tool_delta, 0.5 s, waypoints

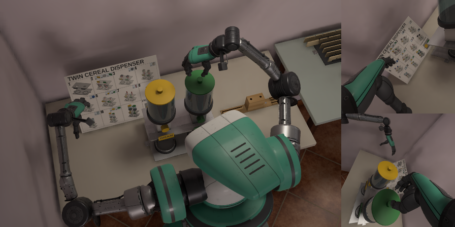R 70 1222 887, -3 100 -1, -99 -3 16, 34, tips 15 22 125, 21 71 126, 4 71 125, -13 72 122, -28 74 109. L -384 1408 791, -1 100 0, -16 0 -99, 96, tips 15 26 115, 21 -120 115, 4 -120 116, -12 -121 113, -28 -116 93. Base. Camera 2464, -2 86 50, 100 2 0

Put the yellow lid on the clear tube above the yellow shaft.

R455389503503499518501t500500500m500500500l500500500 L500500500500500500500t500500500i500500500m500500500r500500500l500499500 B500500500
